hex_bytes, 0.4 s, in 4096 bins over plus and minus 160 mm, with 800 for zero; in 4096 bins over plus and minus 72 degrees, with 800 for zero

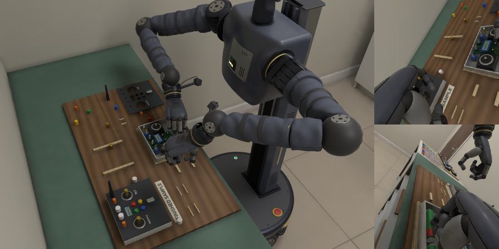R -11 974 956, 6 94 -34, 19 -35 -92, 0, tips 21 44 80, 17 49 125, 6 44 74, -10 40 66, -23 38 59. L -18 880 748, 0 100 -1, 98 0 -17, 15, tips 17 -25 106, 17 -68 108, 6 -44 74, -10 -40 66, -21 -39 60. Base. Camera 1018, 1 69 72, 100 -1 0

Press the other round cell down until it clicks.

7EC8C76D8800800800FFF800800800800800800800800800800800800800800800800800800800800800D76800800800800800800800800800800800800800800800800800800
